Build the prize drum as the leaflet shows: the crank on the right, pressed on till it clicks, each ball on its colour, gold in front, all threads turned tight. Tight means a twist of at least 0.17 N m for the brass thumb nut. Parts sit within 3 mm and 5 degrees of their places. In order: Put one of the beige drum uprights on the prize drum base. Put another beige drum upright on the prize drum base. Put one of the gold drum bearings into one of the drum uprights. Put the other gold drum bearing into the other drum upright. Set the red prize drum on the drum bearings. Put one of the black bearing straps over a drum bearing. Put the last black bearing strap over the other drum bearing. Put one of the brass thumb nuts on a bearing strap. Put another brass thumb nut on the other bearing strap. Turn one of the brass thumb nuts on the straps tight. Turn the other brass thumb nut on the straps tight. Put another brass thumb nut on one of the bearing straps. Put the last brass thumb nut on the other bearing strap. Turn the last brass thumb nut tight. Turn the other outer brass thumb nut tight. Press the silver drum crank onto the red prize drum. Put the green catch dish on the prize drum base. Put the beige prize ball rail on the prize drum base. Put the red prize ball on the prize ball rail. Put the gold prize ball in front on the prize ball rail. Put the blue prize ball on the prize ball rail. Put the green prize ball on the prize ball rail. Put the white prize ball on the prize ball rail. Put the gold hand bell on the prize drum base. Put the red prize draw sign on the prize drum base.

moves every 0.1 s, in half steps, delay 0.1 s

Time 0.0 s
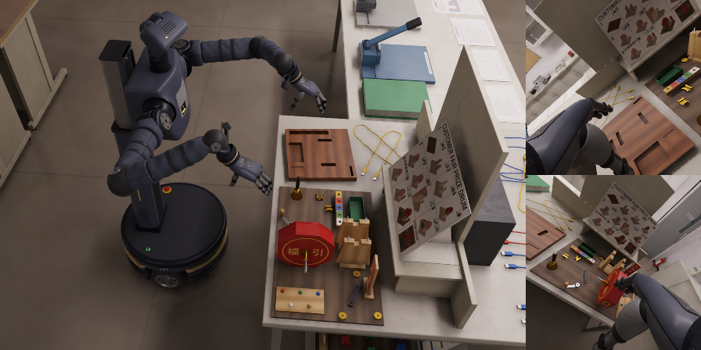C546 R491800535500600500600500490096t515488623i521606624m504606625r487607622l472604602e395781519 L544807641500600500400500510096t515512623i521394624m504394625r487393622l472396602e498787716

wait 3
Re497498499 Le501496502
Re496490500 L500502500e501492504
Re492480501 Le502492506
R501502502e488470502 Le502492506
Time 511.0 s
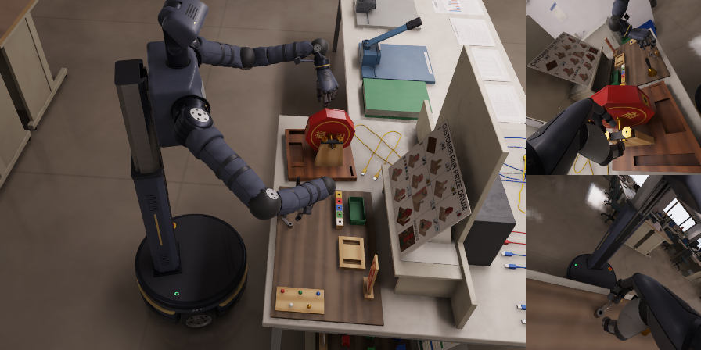C546 R529860551500600500410500544031t515524624i524569625m506570626r490540566l479539560e503777495 L562822670499600500463500593017t515476624i515431625m506456574r490460565l479461559e483795707

R498546501500498500500e508516516
R498540501
R501526502
R500514500
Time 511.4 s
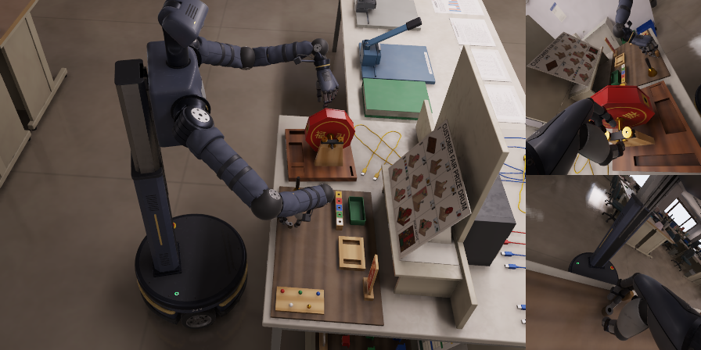C546 R528870551500600500410500544031t515524624i524569625m506570626r490540566l479539560e504781498 L563822670499600500463500593017t515476624i515431625m506456574r490460565l479461559e483794707

hold
hold
hold
Rt500505500i500496500m500496500
hold
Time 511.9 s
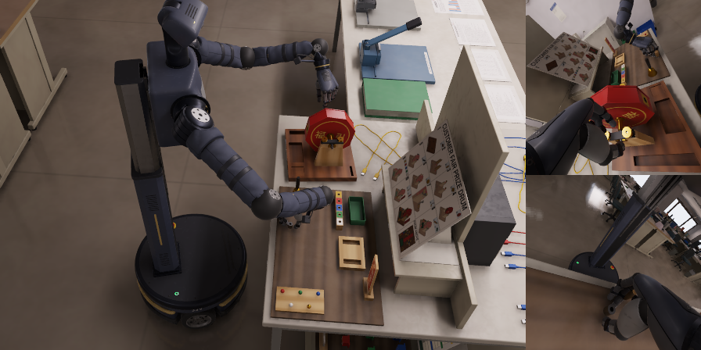C546 R528871551500600500410500543031t515524624i524569625m506570625r490540566l479539560e504782499 L562822670499600500463500593017t515476624i515431625m506456574r490460565l479461559e483794707

Rt500505500i500495500m500495500
Rt500505500i500495500m500495500
Rt500502500i500495500m500496500
Rt500499500i500495500m500495500
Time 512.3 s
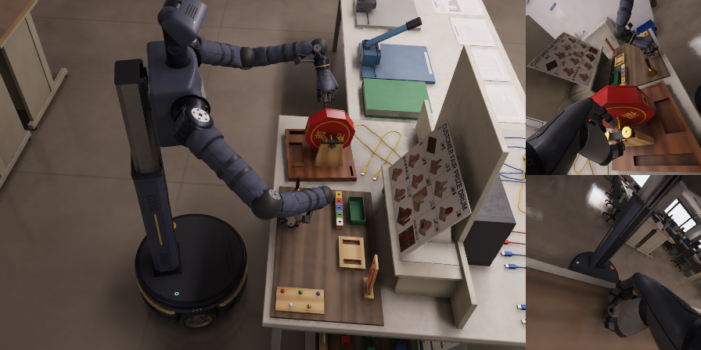C546 R528871551500600500410500543022t515529625i524564625m506567625r490540566l479539560e504782499 L562822670499600500463500593017t515476624i515431625m506456574r490460565l479461559e483794707

Ri500495500m500495500
Ri500495500m500495500
Ri500495500m500495500
Ri500495500m500495500
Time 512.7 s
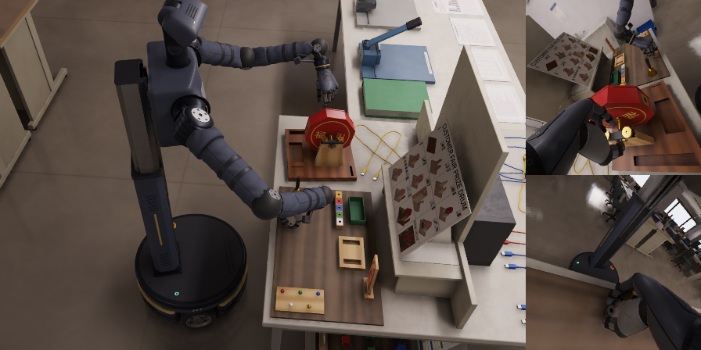C546 R528871551500600500410500543017t515528625i524558625m506562625r490540566l479539560e504782499 L562822670500600500463500593017t515476624i515431625m506456574r490460565l479461559e483794707

Ri500495500
Ri499496500m500496500
Ri499498500m500496501
Rm500496501
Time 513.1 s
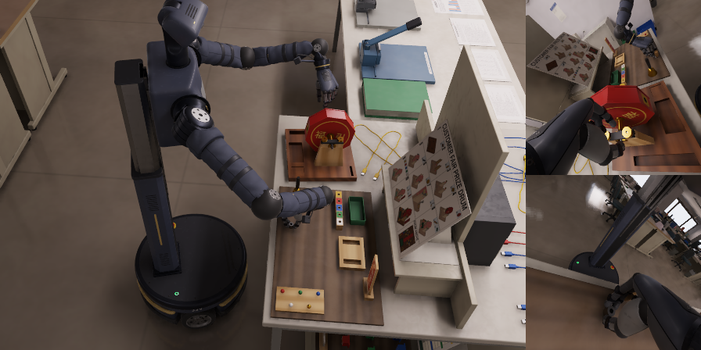C546 R528871551500600500410500543013t515527625i524553626m506557625r490540566l479539560e504782499 L562822670499600500463500593017t515476624i515431625m506456574r490460565l479461559e483794707

Rm500496500
Rt501507499i500497499m500499499r500500499l500500499
Rt501513497i499494498m500497498r500500498l500500498
Rt501518495i498492497m500496497r500500497l500500497
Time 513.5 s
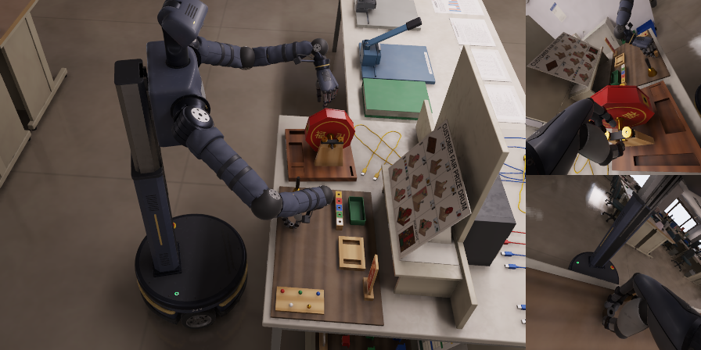C546 R528871551500600500410500543012t515526625i524552626m506554625r490540566l479539560e504782499 L562822670500600500463500593017t515476624i515431625m506456574r490460565l479461559e483794707

Rt501517495m500494497r500500497l501500497
Rt501517495i498492497r500500497
Rr500500497l501501498
Rr499500497l500500498
hold
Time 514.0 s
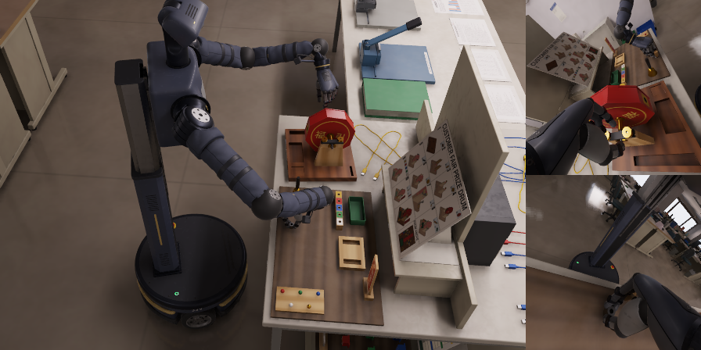C546 R528871551500600500410500544009t515529624i524551626m507554624r491540562l479540556e504782499 L562822670499600500463500593017t515476624i515431625m506456574r490460565l479461559e483794707

Rr500500497l500500498
R499496498
R499486498
R501466502500502500500i497492497r500501498l500501498
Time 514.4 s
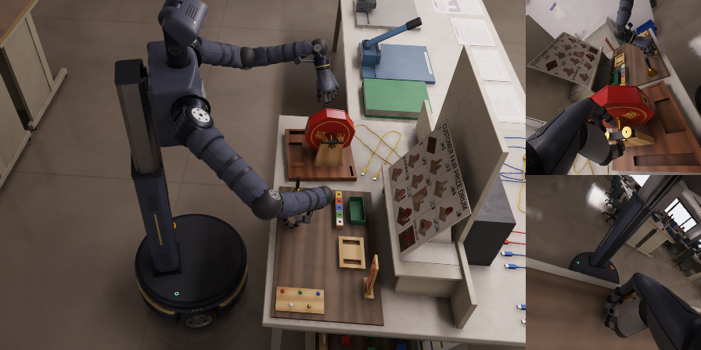C546 R528871551500600499410500544009t515529624i524551626m507555625r490540558l479540553e504782499 L563822670499600500463500593017t515476624i515431625m506456574r490460565l479461559e483794707

R501448504498504501500
R505442507497510503500t503515496m499492496
R509448512495516504500t504515496i497491496r499501499l500501499
R513468519492524507500
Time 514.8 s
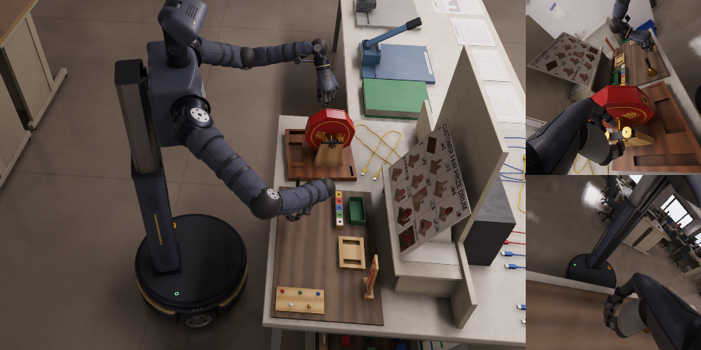C546 R529860552499600498413500549008t514530624i524551626m507555625r490541557l478541552e503778496 L562822670499600500463500593017t515476624i515431625m506456574r490460565l479461559e483794707

R515484524488530509500e516494513
R518492525488534509500r500502499e519494516 L500500500
R520494525488534509500e511500513
R518494525488534509500e512504515
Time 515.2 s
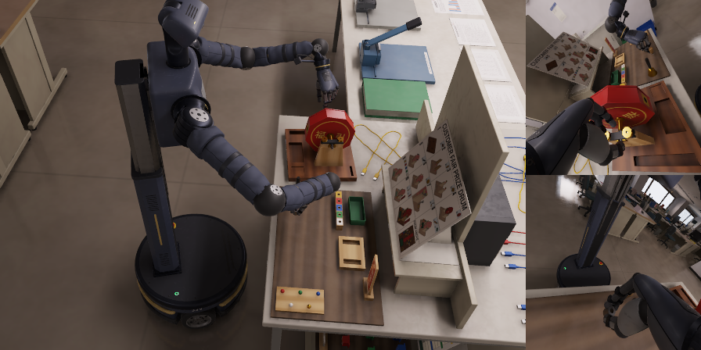C546 R532856556491599490426500568008t514530624i524551626m506555625r490543556l478542551e506776498 L563822670499600500463500593017t515476624i515431625m506456574r490460565l479461559e483795707

R517494523488534507500
R517494523488534507500
R518494525488534509500
R518494525488534509500
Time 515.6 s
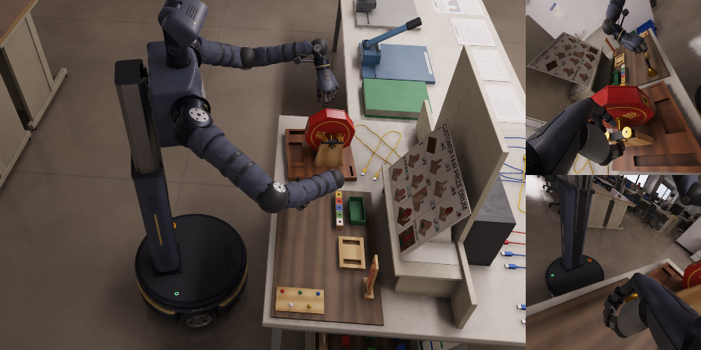C546 R536855562482597484446503584008t514530624i524551626m506555625r490543556l478542551e508777501 L562822670499600500463500593017t515476624i515431625m506456574r490460565l479461559e483795707

R517494523488534507500
R517494523488534507500
R517494523488534509500
R519494523488534509500e511492513
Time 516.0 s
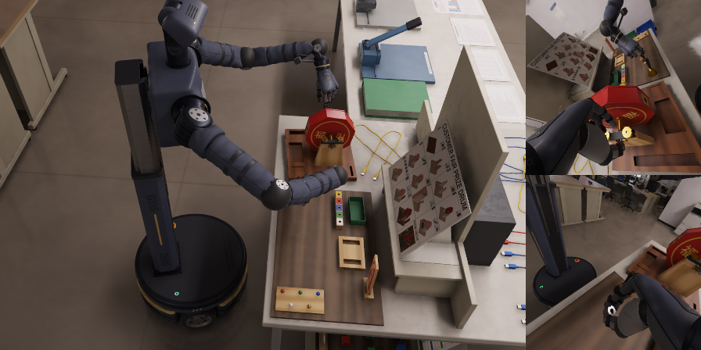C546 R539854567471594481470509595008t514530624i524551626m506555625r490543556l478542551e511777504 L562822670499600500463500593017t515476624i515431625m506456574r490460565l479461559e483795707

R519494523488534507500
R519492523488534507500
R517494522488534509500
R517494522488534509500
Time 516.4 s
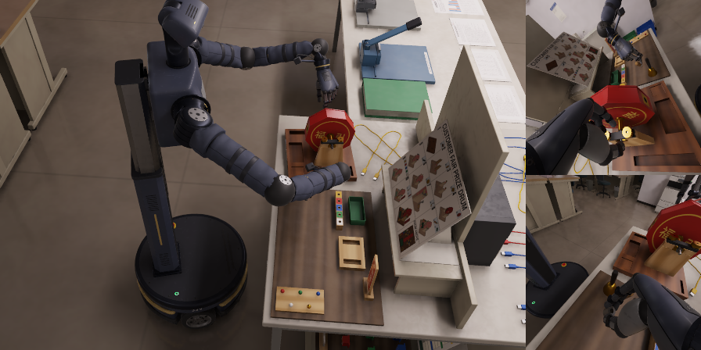C546 R543852572460590482495518598008t514530624i524551626m506555625r490543556l478542551e513776508 L562822670499600500463500593017t515476624i515431625m506456574r490460565l479461559e483794707

R517494523488534507500
R519494523488534507500
R518494521488534509500t504515496
R517494522488534509500e511488513
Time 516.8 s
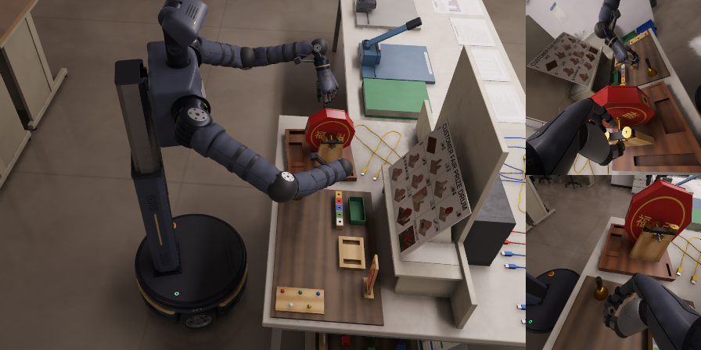C546 R547851577450585485519528594008t514530624i524551626m506555625r490543556l478542551e515775510 L562822670499600500463500593017t515476624i515431625m506456574r490460565l479461559e483795707

R517494523488534507500e511486513
R518494521490534508500e512492515
R518494519493534509500
R516494520496534512500
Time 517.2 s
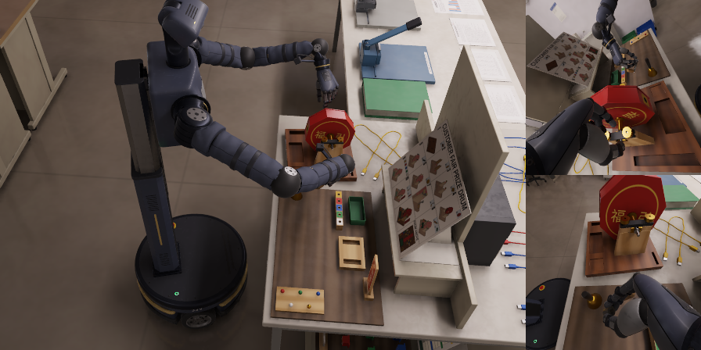C546 R551850582441580493540537584009t515529624i524551626m506554625r490543556l478542551e518773513 L562822670499600500463500593017t515476624i515431625m506456574r490460565l479461559e483794707

R517496522499532513500
R518496519499532515500
R518494519501534515500
R516494520501536515500
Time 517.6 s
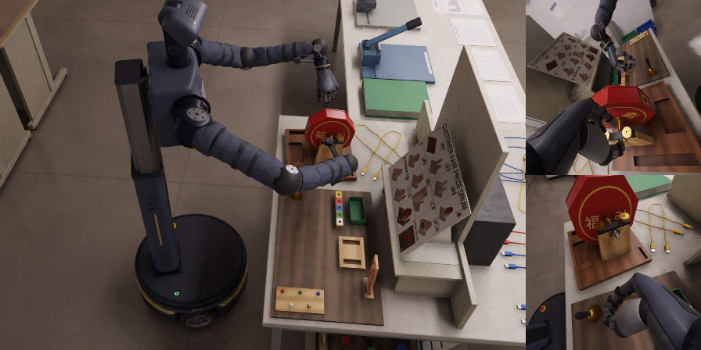C546 R554848587432573508555544571009t515529624i524551626m506554625r490543556l478542551e519774516 L563822670499600500463500593017t515476624i515431625m506456574r490460565l479461559e483794707

R515496518501534515500
R518496519503534514500e504498505
R518494519503534514500
R515494518501534515500
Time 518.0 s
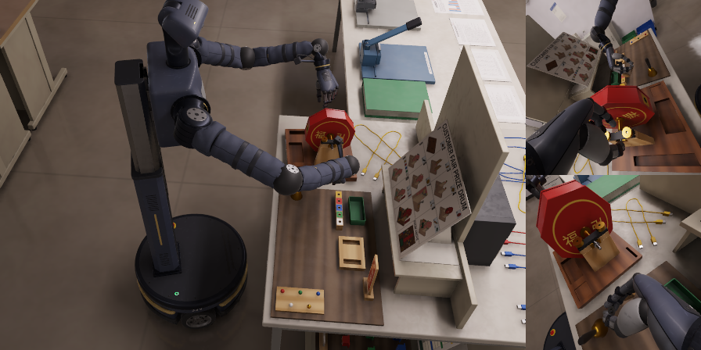C546 R558847592429565527567550555009t516529624i524551626m506554625r490543556l478542551e519775517 L562822670499600500463500593017t515476624i515431625m506456574r490460565l479461559e483795707

R513494519501534515500
R514496520501534515500
R516496520501534515500
R515494518501534515500
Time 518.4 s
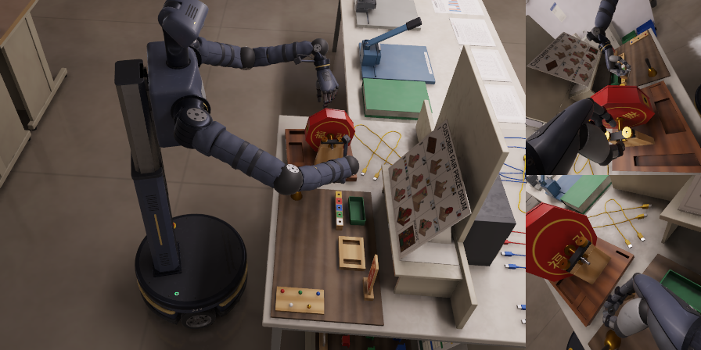C546 R561846598432557546573558537009t516529624i524551626m506554625r490543556l478542551e519775517 L562822670499600500463500593017t515476624i515431625m506456574r490460565l479461559e483795707

R513494519501534515500
R513494519501534515500
R513496519501534515500e503490501
R514496520501534515500e503488503
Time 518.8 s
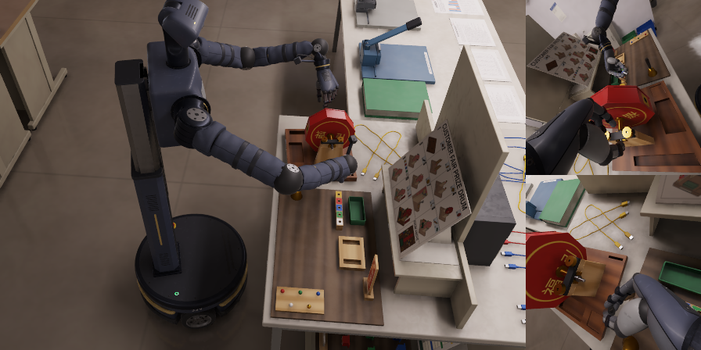C546 R565844602440549563573566518009t516529624i524551626m506554625r490543556l478542551e519774517 L562822670499600500463500593017t515476624i515431625m506456574r490460565l479461559e483795707

R512494521501534515500e503486501
R512494521501534515500e503488501
R511494519501534515500e506486504
R512494521501534515500t501515496e507484508
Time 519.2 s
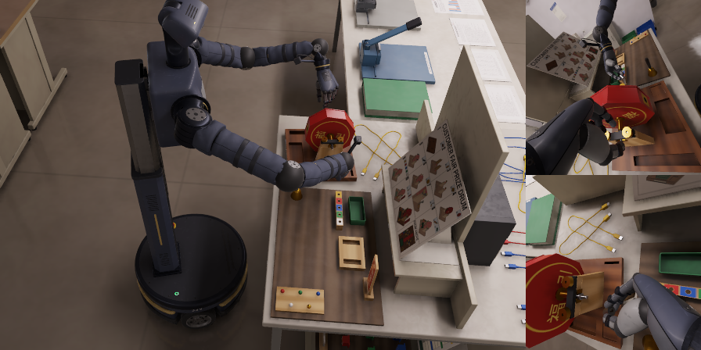C546 R568843608454542578567574500009t516529624i524551626m506554625r490543556l478542551e520772518 L562822670499600500463500593017t515476624i515431625m506456574r490460565l479461559e483795707

R512494521503534514500e508482510
R510496520503532514500
R511494517500530513500
R507496514499524509500
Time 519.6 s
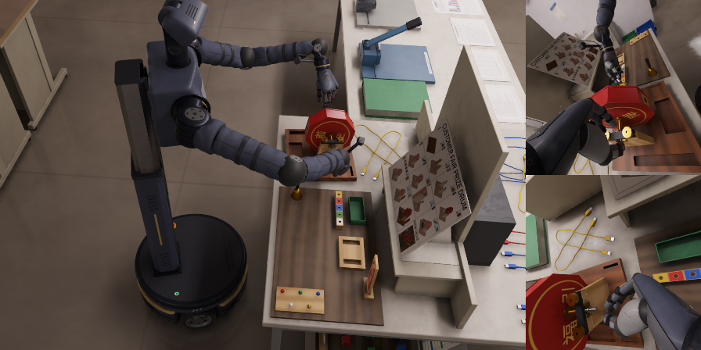C546 R571842612471537588557581485009t514529624i524551626m506554625r490543556l478542551e522768520 L562822670499600500463500593017t515476624i515431625m506456574r490460565l479461559e483794707

R505496509500516506500
R503498503
hold
hold
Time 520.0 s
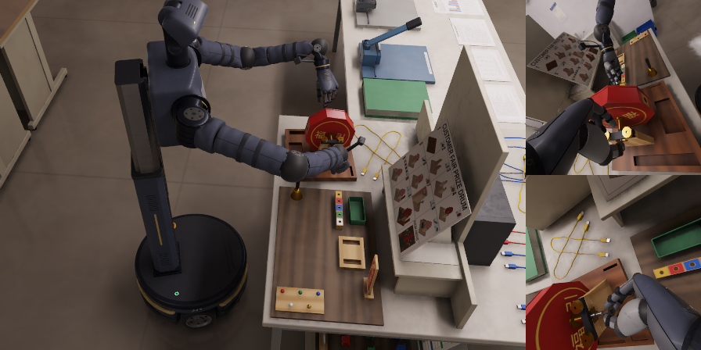C546 R573841614478536591552583480009t514529624i524551626m506554625r490543556l478542551e523765522 L562822670499600500463500593017t515476624i515431625m506456574r490460565l479461559e483794707

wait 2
R498500501501504502500
R498500501500508506500
R498498501499512509500
R498498501499516509500
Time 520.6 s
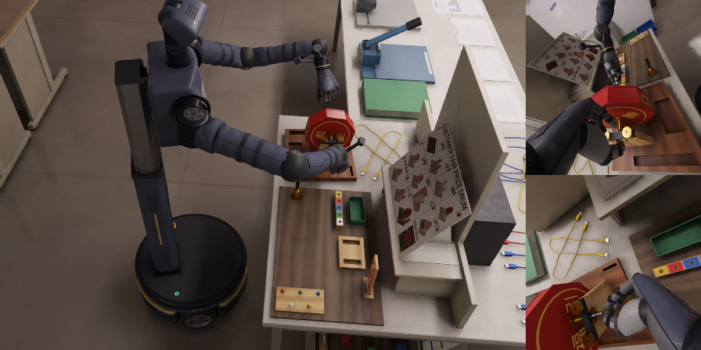C546 R573841614480535591549584479009t514529624i524551626m506554625r490543556l478542551e523765522 L562822670499600500463500593017t515476624i515431625m506456574r490460565l479461559e483794707

R499498503500514506500
R498498501500510506500t503515496i498491497
hold
hold
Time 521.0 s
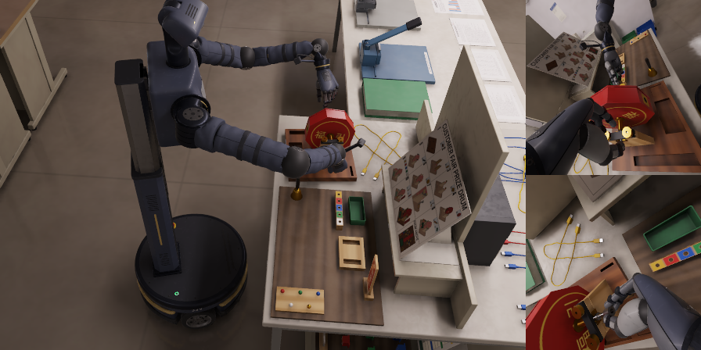C546 R573841615487534593542587474008t514529624i524551626m506554625r490543556l478542551e524762523 L562822670499600500463500593017t515476624i515431625m506456574r490460565l479461559e483794707

hold
hold
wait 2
R498500507500506500500
R498500511498510501500
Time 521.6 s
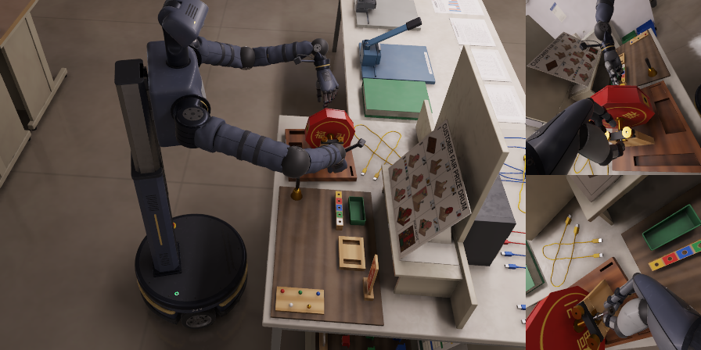C546 R573841615487534593542587474008t515529624i524551626m506554625r490543556l478542551e524762523 L562822670499600500463500593017t515476624i515431625m506456574r490460565l479461559e483794707

R498498511
R499498509500502500500
hold
R499500503
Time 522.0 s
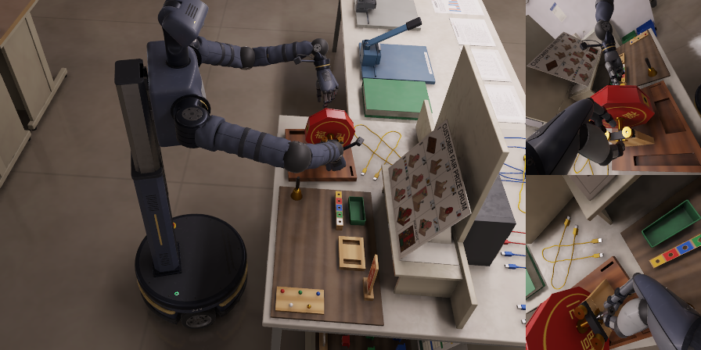C546 R573840617492535593540587471008t515529624i524551626m506554625r490543556l478542551e525759526 L562822670499600500463500593017t515476624i515431625m506456574r490460565l479461559e483794707

R499502503
hold
R499502503
R498504501
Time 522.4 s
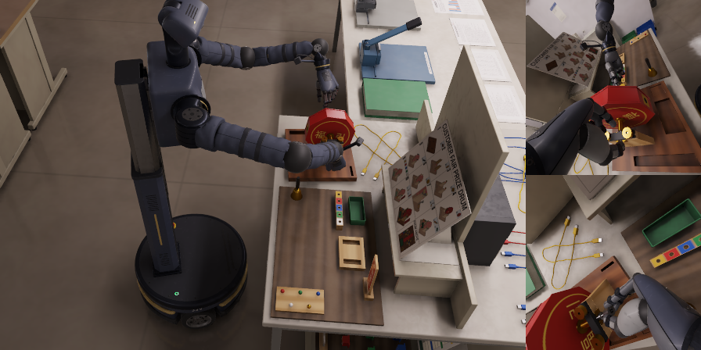C546 R573841617492535593540587471008t515529624i524551626m506554625r490543556l478542551e525759526 L562822670499600500463500593017t515476624i515431625m506456574r490460565l479461559e483794707

R498504501502502499500
R498504501504502500500
R498506501509502501500t504515496i497491496
R497508499515504501500
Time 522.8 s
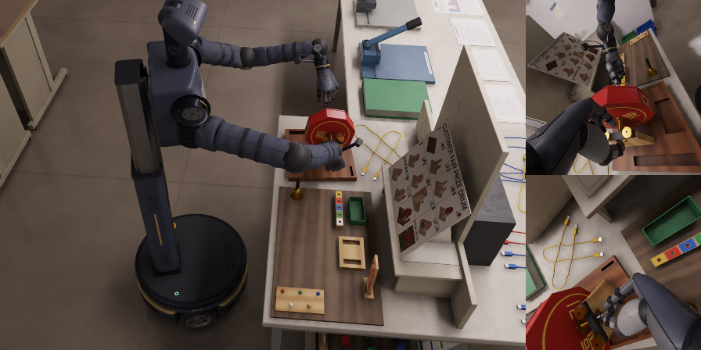C546 R572841617492533594540588473008t515529624i524551626m506554625r490543556l478542551e525760525 L562822670499600500463500593017t515476624i515431625m506456574r490460565l479461559e483794707

R497508499520506501500
R498508501522506501500
R498508501522506501500
R499506503521506499500
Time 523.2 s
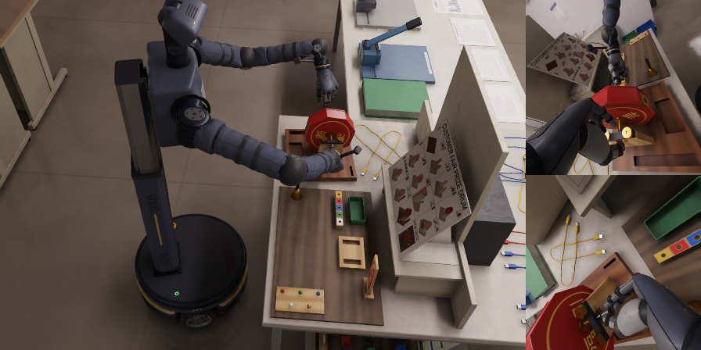C546 R572842618496520598538591483008t516529624i524551626m506554624r490543556l478542551e522770520 L562822670499600500463500593017t515476624i515431625m506456574r490460565l479461559e483794707

R499504503519506499500
R499504503515504501500
R500502504
R500500504502502499500
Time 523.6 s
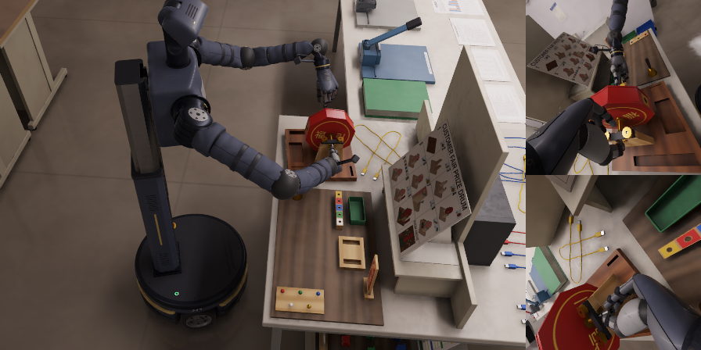C546 R572843618499506600538592495008t516529624i524551626m506554624r490543556l478542551e517781517 L562822670499600500463500593017t515476624i515431625m506456574r490460565l479461559e483794707

hold
Rt501516496i497490496m499494497
hold
hold
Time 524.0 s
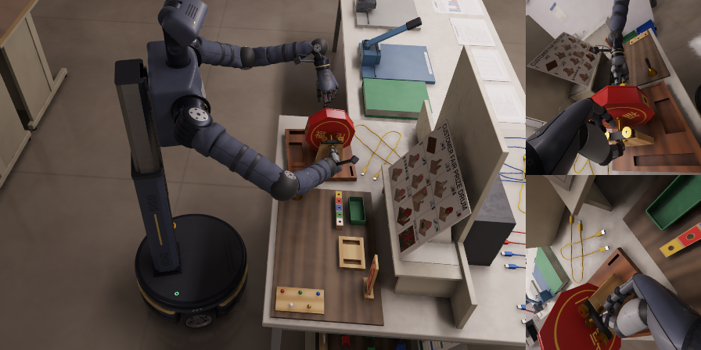C546 R572843619500505600538592495008t516529624i524551626m506554624r490543556l478542551e517781517 L562822670499600500463500593017t515476624i515431625m506456574r490460565l479461559e483794707

R501500502
R500500504
R500500506
R500500506
